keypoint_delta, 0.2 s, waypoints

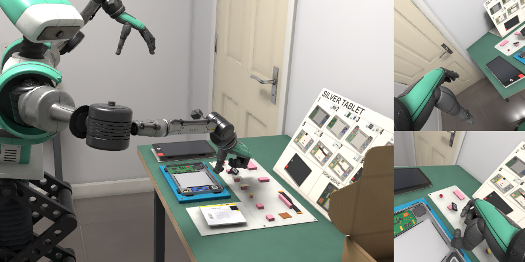R 108 602 1367, -15 97 21, 72 -4 69, 20, tips 17 23 106, 17 71 107, 6 43 74, -10 40 65, -21 40 58. L -201 327 1736, 0 100 0, -96 0 -29, 96, tips 15 12 123, 21 -106 124, 4 -106 125, -13 -107 122, -28 -104 102. Base. Camera 1494, 1 33 94, 100 -3 0

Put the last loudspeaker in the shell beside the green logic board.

R521502524482496490478497506t500500500i500500500m500500500r500500501l500499501 L500500500500500500500500500 B500500500
